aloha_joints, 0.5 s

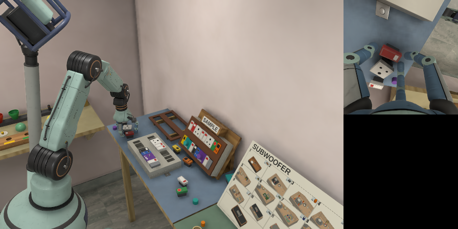R joints -46 25 105 -12 43 -122, 313 346 834, 0 -1 -100, -100 7 0, 48, tips 0 -62 146, 15 9 146, -15 8 147. Torso joints 177. Base. Camera 60 -991 1735, 31 80 -51, 93 -38 -2
[-0.806, 0.441, 1.833, -0.202, 0.754, -2.123, 0.34, 0.000, -0.062, 0.146, 0.015, 0.009, 0.146, -0.015, 0.008, 0.147, 0.177, 0.000, 0.000, 0.000]

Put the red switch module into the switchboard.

[-0.806, 0.441, 1.832, -0.203, 0.754, -2.122, 0.14, 0.000, -0.045, 0.146, 0.008, 0.004, 0.146, -0.007, 0.004, 0.146, 0.177, 0.000, 0.000, 0.000]
